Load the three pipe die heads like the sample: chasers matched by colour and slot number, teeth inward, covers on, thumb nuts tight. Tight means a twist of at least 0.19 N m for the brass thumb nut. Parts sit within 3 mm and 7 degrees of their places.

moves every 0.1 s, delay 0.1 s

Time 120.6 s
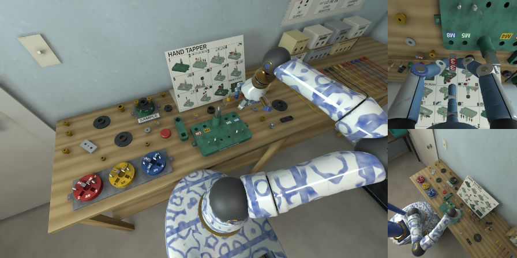C555 R547628369490596525401488507039t500487648i512507647m451528647e597575284 E478555

R441500465499490502500
R440500468499489502500
R438500470499489501500
R437500471499489501500
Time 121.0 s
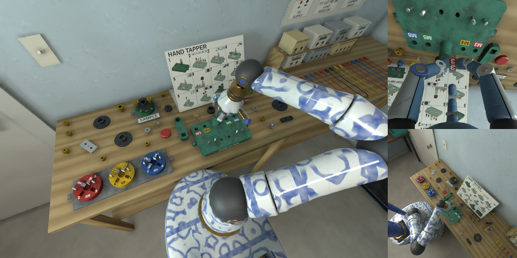C555 R522628353486596523401488493039t500487648i512507647m451528647e593570286 E478555

R437500471499489502500
R438500471499489502500
R438500470499490502500e467479533
R438499467500490502500
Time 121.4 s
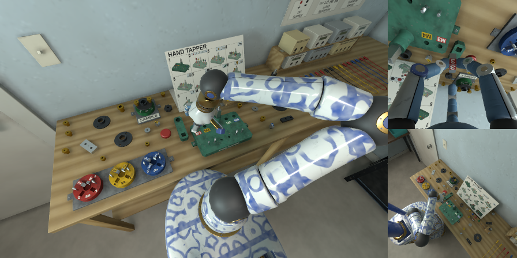C555 R500628342484596521403488480039t500487648i511507647m451528647e582560297 E478555

R440499465500490502500
R441500463499490502500
R442500462499490502500
R442499461499490501500
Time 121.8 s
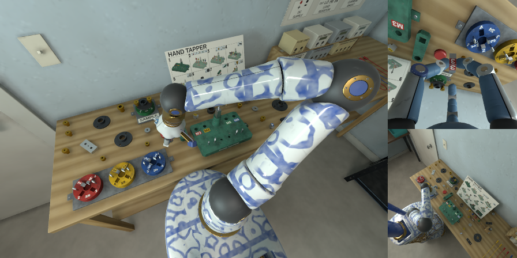C555 R472628326480596518407488465039t500487648i511507647m451528647e563548308 E478555

R442499461499490501500
R441499463499490502500
R441499465499490502500
R439499466499490502500
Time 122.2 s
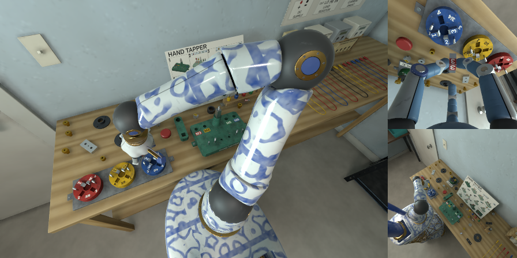C555 R448628310478596515413488453039t500487648i511507647m451528647e537538308 E478555

R438499468500491502500
R440502472500492502500e443502497
R443507475499493502500e445512511
R449522479499494502500e445520516
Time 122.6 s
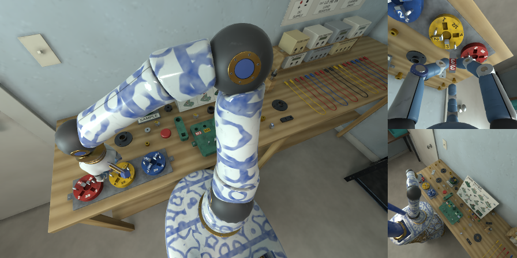C555 R426628298476596513419488443039t500487648i511507647m451528647e511535303 E478555

R456536482500495502500e446524514
R468539486500496502500
R480532491500497502500
R491519496
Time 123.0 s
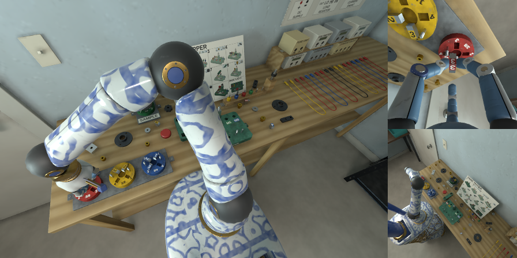C555 R406640289475596510423487437039t500487648i511507647m451528647e489544309 E478555

R496507499
R499501500
hold
hold
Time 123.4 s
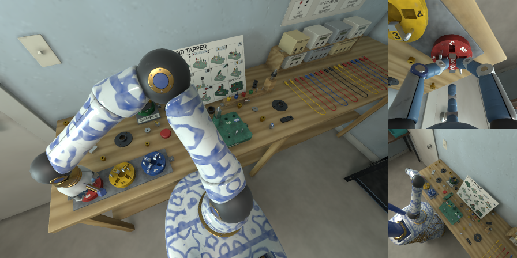C555 R402647287474596510425486436039t500487648i511507647m451528647e484547309 E478555

R500503501501499502500
R500507501502498504500
R501509501
R501510500500499501500
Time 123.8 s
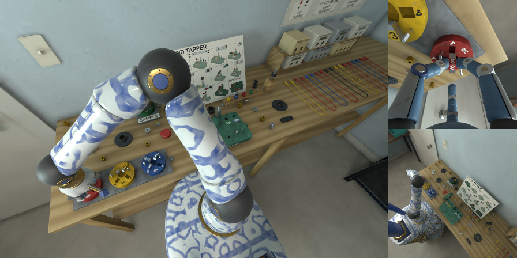C555 R402648288471595511426485434039t500487648i511507647m451528647e484546308 E478555

R500508500
R500505500
R500502500
hold
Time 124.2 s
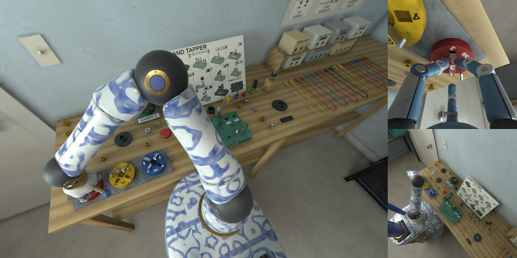C555 R402652288470595510427484434039t500487648i511507647m451528647e483547309 E478555

hold
R501501500
R501503500
R500503500
R499502500
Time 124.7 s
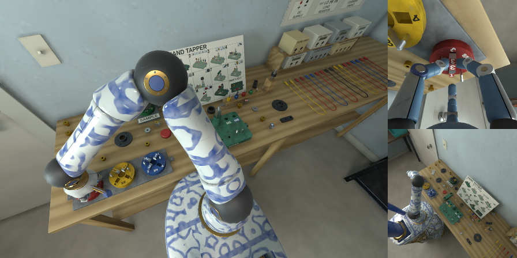C555 R402653288470595510427484434039t500487648i511507647m451528647e483547309 E478555

hold
R499501500
hold
R500501500
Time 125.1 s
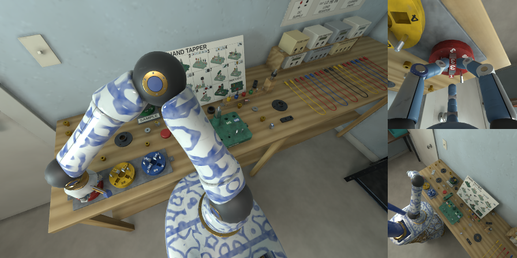C555 R402654288470595510427484434039t500487648i511507647m451528647e482548309 E478555

R501501500
R501502500
hold
hold
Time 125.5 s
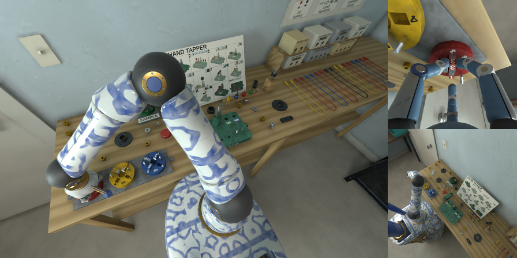C555 R402654288470595510427484434039t500487648i511507647m451528647e482548309 E478555

hold
R500503500
R500505500
R500504500
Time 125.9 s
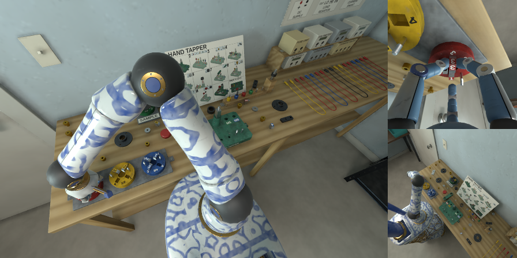C555 R402655288470595511427484434039t500487648i511507647m451528647e481548309 E478555

hold
Rt500501498i501499498
Rt500502498i501498498
Rt500489499i508503499
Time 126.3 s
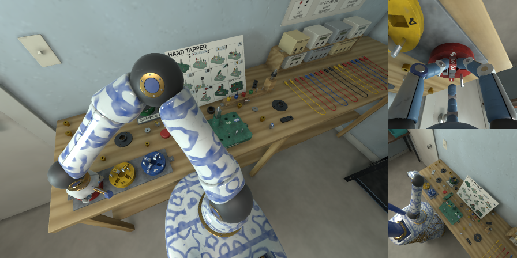C555 R402656288470595511427484434039t500488647i512508647m451528647e481548309 E478555

Rt500490497i510504499
Rt500490497i511505500
Rt500489497i512507502
Rt500493501i510506504
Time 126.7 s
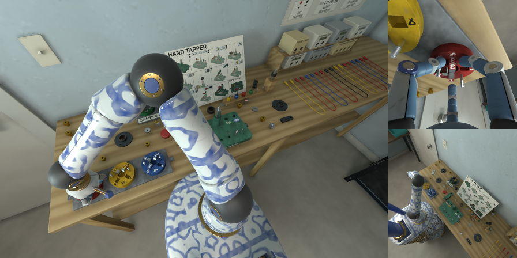C555 R402656288470595511427484434050t500478644i519511645m451528647e481548309 E478555

Rt500498503i502502503
Rt500502504i494498502
Ri491496501
Rt500503502i491496501
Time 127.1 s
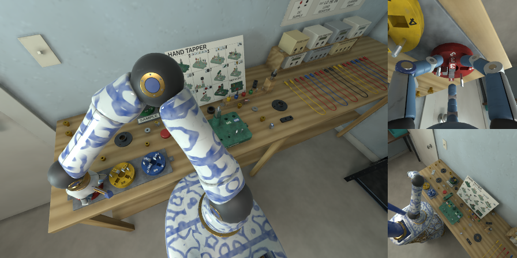C555 R402656288470595510427484434055t500473646i521513647m451528647e481548309 E478555

Rt500503502i492495501
Rt500503502i494494499
Rt500501501i496493498
Rt500498500i501493497
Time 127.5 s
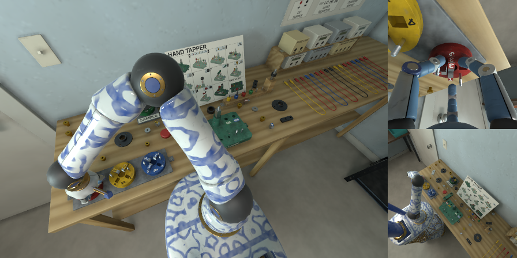C555 R402655287470595510427484434049t500478648i515512650m451528647e481548309 E478555

R499501501t500493499i511505498m519489501
R499488501t500491499i512508499m524486500
R501475502501502500500t500491499
R506471508500509500500t500497500i504503500
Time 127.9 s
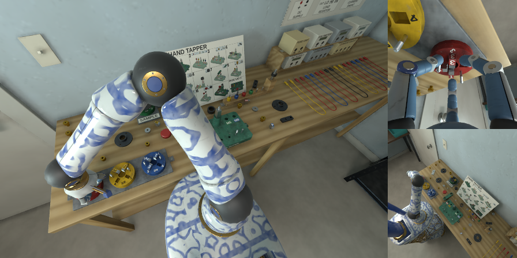C555 R402654288470595510427484434045t500474647i520511647m464521648e482547308 E478555

R510476515499518499500t500501500e516488493
R515486526499531499500e511490492
R519494535499541498500
R522499539498546498500m501500500
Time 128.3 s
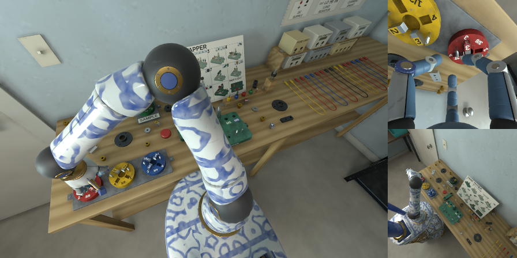C555 R407644297476595519408485463040t500472647i524514647m475514647e489542305 E478555

R523500541497548498500
R524500542497548499500
R524500542498548499500
R524500542498549500500
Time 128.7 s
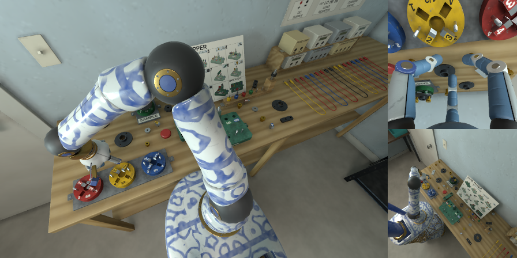C555 R418644314495597525406487532040t500472646i524514647m476514647e490541303 E478555

R524500542497549500500e502505511
R525500543497548501500e503507514
R525500543498548501500e503506514
R525499542498548501500e503506514
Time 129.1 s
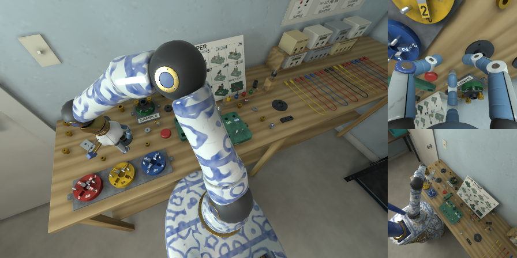C555 R427644330509598520444489582040t500472646i524514647m476514647e491542307 E478555

R525500542498548502500e504507515
R525500543499548502500e505507515
R525500543500548502500e506507515
R525500542500548503500
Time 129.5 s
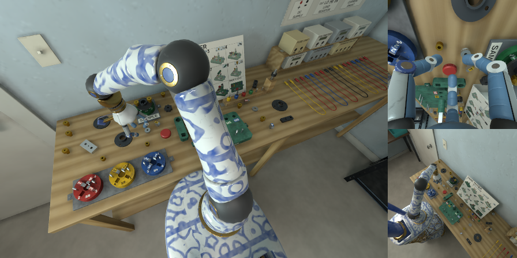C555 R438644350518598505521491597040t500472646i524514647m476514647e493545314 E478555

R525500541500546503500
R522502536501540503500
R517507528501532502500
R511516518501521501500
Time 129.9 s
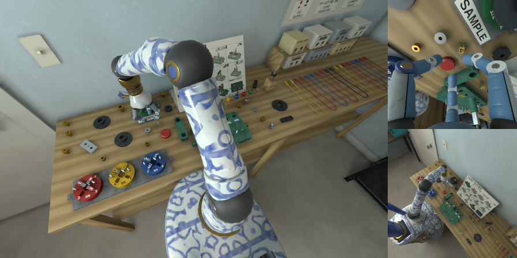C555 R448644366514599495575493565040t500472646i524514647m476514647e495548320 E478555

R506522509501511501500
R503516503
hold
hold
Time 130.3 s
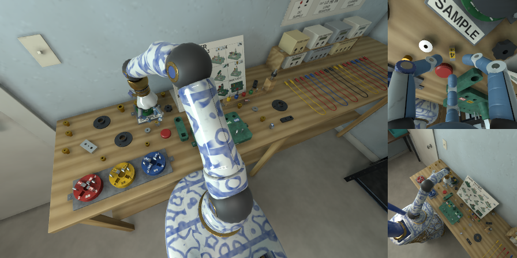C555 R450651370512599494584493553040t500472646i524514647m476514647e495551324 E478555

hold
R501510498500497500500t500496500i504502500m496502500
R503519496500494500500
R502521497t500496500
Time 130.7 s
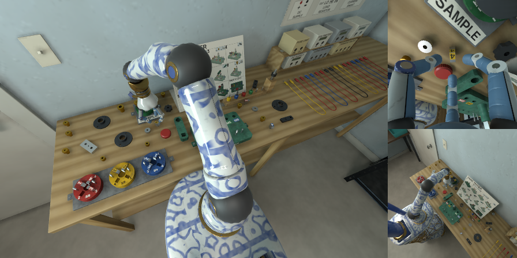C555 R450654369512599494583493556043t500470647i526515647m474515647e495552324 E478555

R501516499500498500500
R500512500
R500509500
hold
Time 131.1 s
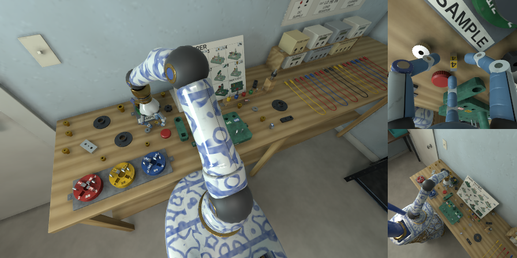C555 R451661369513599494581493558049t500468647i528516647m472516647e494554326 E478555

R500501500
hold
hold
Rt500513502i492495502m484509501
Rm481511502
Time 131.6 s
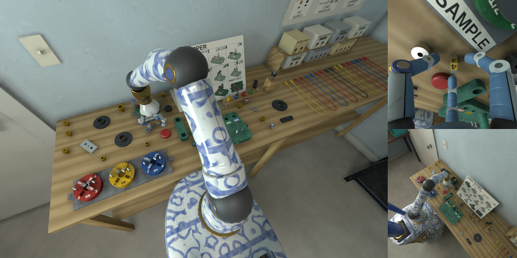C555 R451661369513599494581493558049t500468647i528516647m472516647e494554326 E478555

Rt500514501i491495501m481511501
Rt500512498i488493498m481511499
Rm483510498
Rm486508498
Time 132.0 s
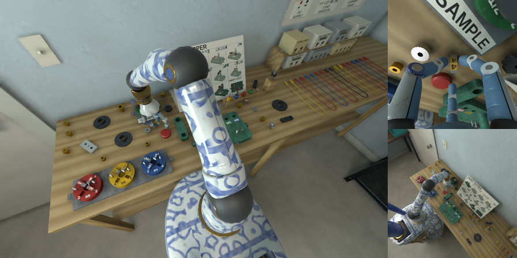C555 R451661369513599494581493558046t500485647i516509648m448530648e494554326 E478555

Ri496498499m490506499
Rt500503499i495497498
Rt500505499i493496498
Rt500506499i492495497
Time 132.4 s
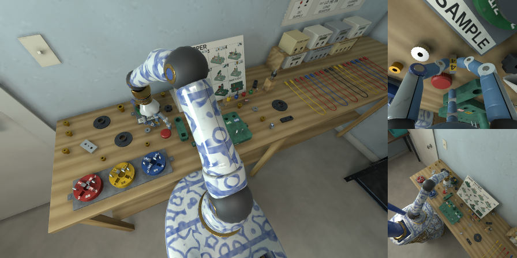C555 R451661369513599494581493558052t500487647i513508647m436537647e494554326 E478555

Ri491493496
Rt500506498i491491494
R501498500t500505497i491489493e503500502
R501487500e506496498
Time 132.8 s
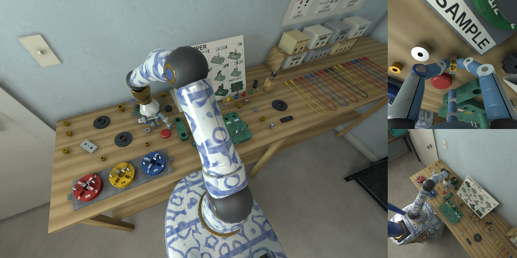C555 R451661369513599494581493558051t500488648i511509647m435538647e494554326 E478555

R500474499
R498463496500498500500
R496458491500494499500
R491464475500484499500
